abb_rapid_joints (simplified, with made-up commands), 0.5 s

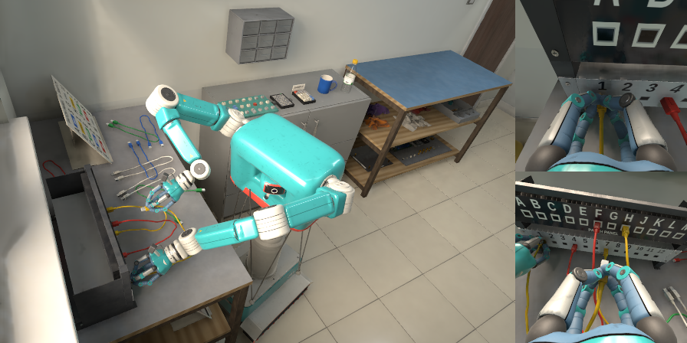R joints 118 52 -106 127 45 -87 -108, 531 -178 177, 85 -22 -48, -49 -68 -54, 5, tips 0 -1 121, 7 0 123, 0 18 122, -12 0 122. L joints 110 15 -121 70 25 -40 -100, 700 -30 80, 89 -25 -38, 8 -74 67, 6, tips 0 5 120, 6 0 121, 0 -14 122, -16 0 122. Torso joints 292. Base. Camera 1015 599 1164, -61 -44 -66, -68 72 14
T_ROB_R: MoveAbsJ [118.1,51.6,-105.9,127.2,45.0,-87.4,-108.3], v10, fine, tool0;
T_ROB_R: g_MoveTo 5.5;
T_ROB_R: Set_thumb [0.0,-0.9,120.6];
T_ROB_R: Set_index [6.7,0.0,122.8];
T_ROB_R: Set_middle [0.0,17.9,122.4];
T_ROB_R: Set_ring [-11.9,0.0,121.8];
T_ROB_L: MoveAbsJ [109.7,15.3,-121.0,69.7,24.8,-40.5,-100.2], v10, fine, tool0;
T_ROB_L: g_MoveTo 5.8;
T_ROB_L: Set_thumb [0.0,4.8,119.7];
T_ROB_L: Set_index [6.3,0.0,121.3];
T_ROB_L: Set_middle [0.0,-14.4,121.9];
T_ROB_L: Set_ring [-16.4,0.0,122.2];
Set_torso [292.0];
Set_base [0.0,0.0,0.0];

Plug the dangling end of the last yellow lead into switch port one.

T_ROB_R: g_MoveTo 0.0;
T_ROB_R: Set_thumb [0.0,14.6,109.1];
T_ROB_R: Set_index [-21.1,0.0,101.1];
T_ROB_R: Set_middle [3.0,-10.1,105.4];
T_ROB_R: Set_ring [11.1,3.0,105.8];
T_ROB_L: MoveAbsJ [109.9,15.7,-120.9,70.8,24.6,-41.2,-99.9], v10, fine, tool0;
T_ROB_L: g_MoveTo 31.5;
T_ROB_L: Set_thumb [0.0,21.8,122.7];
T_ROB_L: Set_index [21.8,0.0,122.9];
T_ROB_L: Set_middle [0.0,-21.8,122.8];
T_ROB_L: Set_ring [-22.2,0.0,123.1];
Set_base [0.2,0.0,0.0];
